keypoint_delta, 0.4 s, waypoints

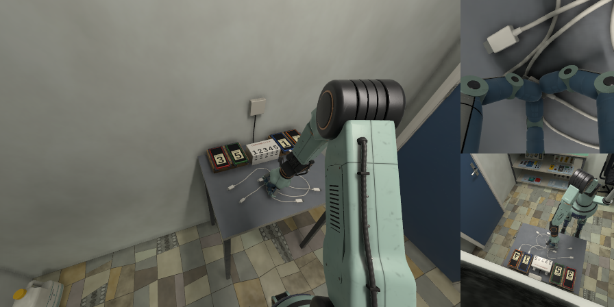R 184 706 493, -26 95 19, 76 32 -56, 5, tips 0 -4 129, 13 4 132, -13 4 132. Base. Camera 713, 0 70 71, 100 0 0

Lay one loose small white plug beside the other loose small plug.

R500480500503502497496499502t500500500i492499496m508498496 B500500500
